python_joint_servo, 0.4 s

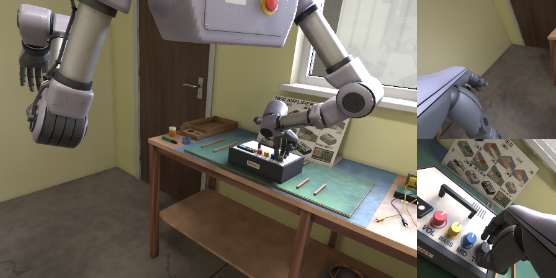R joints -44 20 111 -25 -70 101, 160 -458 111, -2 -1 -100, 20 -98 0, 25, tips 15 27 124, 22 66 125, 5 67 125, -11 40 64, -27 38 58. L joints 3 19 133 16 -97 13, 440 320 353, 0 0 -100, -100 0 0, 96, tips 15 12 123, 26 -105 124, 5 -106 125, -16 -106 122, -40 -102 103. Torso joints 656. Base. Camera -558 410 536, 77 -55 -32, -56 -83 7
right.servo_j([-0.767, 0.345, 1.934, -0.430, -1.216, 1.764])
right.gripper.move(0.025)
right.move_thumb(0.015, 0.027, 0.124)
right.move_index(0.022, 0.066, 0.125)
right.move_middle(0.005, 0.067, 0.125)
right.move_ring(-0.011, 0.040, 0.064)
right.move_little(-0.027, 0.038, 0.058)
left.servo_j([0.048, 0.328, 2.314, 0.271, -1.689, 0.222])
left.gripper.move(0.096)
left.move_thumb(0.015, 0.012, 0.123)
left.move_index(0.026, -0.105, 0.124)
left.move_middle(0.005, -0.106, 0.125)
left.move_ring(-0.016, -0.106, 0.122)
left.move_little(-0.040, -0.102, 0.103)
torso.move(0.656)
base.move(0.000, 0.000, 0.000)

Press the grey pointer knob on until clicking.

right.servo_j([-0.803, 0.389, 1.992, -0.459, -1.258, 1.801])
right.gripper.move(0.026)
right.move_thumb(0.015, 0.026, 0.124)
right.move_index(0.022, 0.067, 0.125)
right.move_ring(-0.011, 0.040, 0.066)
right.move_little(-0.027, 0.038, 0.059)
left.servo_j([0.048, 0.326, 2.314, 0.269, -1.689, 0.221])
